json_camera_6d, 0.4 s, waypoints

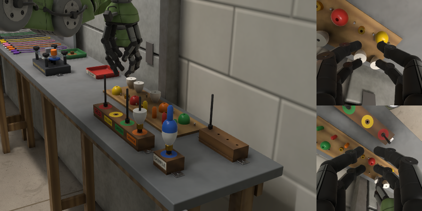R -104 -146 1222, -2 93 37, -94 -15 32, 15, tips 19 -16 147, 18 16 147, -18 15 146, -18 -15 146. L -114 -119 1427, 4 88 48, -88 -19 43, 25, tips 18 20 147, 18 -21 147, -18 -21 147, -18 20 146. Base. Camera 500, 2 -93 -36
{"right": {"position": [-0.104, -0.146, 1.222], "rotation": [-0.351, 0.339, -0.873, -0.936, -0.146, 0.320], "gripper": 0.015, "thumb": [0.019, -0.016, 0.147], "index": [0.018, 0.016, 0.147], "middle": [-0.018, 0.015, 0.146], "ring": [-0.018, -0.015, 0.146]}, "left": {"position": [-0.114, -0.119, 1.427], "rotation": [-0.468, 0.437, -0.768, -0.883, -0.193, 0.428], "gripper": 0.025, "thumb": [0.018, 0.020, 0.147], "index": [0.018, -0.021, 0.147], "middle": [-0.018, -0.021, 0.147], "ring": [-0.018, 0.020, 0.146]}, "base": [0.000, 0.000, 0.000]}

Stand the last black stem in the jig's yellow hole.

{"right": {"position": [0.028, -0.108, 1.166], "rotation": [-0.351, 0.335, -0.875, -0.936, -0.144, 0.320], "gripper": 0.015, "thumb": [0.019, -0.016, 0.147], "index": [0.018, 0.016, 0.147], "middle": [-0.018, 0.015, 0.146], "ring": [-0.018, -0.015, 0.147]}, "left": {"position": [-0.097, -0.086, 1.429], "rotation": [-0.465, 0.541, -0.701, -0.880, -0.193, 0.435], "gripper": 0.025, "thumb": [0.018, 0.020, 0.147], "index": [0.018, -0.021, 0.147], "middle": [-0.018, -0.021, 0.147], "ring": [-0.018, 0.020, 0.146]}, "base": [0.000, 0.000, 0.000]}
